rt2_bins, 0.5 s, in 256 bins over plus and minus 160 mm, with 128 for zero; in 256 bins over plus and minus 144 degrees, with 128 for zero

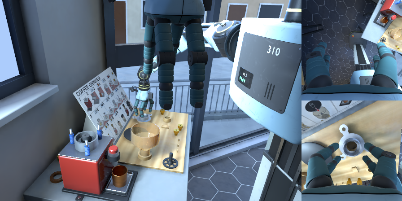R 304 -597 60, 0 0 -100, -68 -73 0, 57, tips 19 -37 131, 19 36 131, -19 36 131, -19 -36 131. L 383 151 506, 0 0 -100, 0 -100 0, 112, tips 19 66 131, 19 -66 131, -19 -66 131, -19 66 131. Base. Camera 460 435 605, -17 -89 -42, -98 17 3

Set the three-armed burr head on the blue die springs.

0 128 129 113 128 128 128 125 128 128 128 128 128 128 128 128 128 128 128 128 128 128 128 128 128 128 0 128 128 128 128 128 128 128 128 128 128 128 128 128 128 128
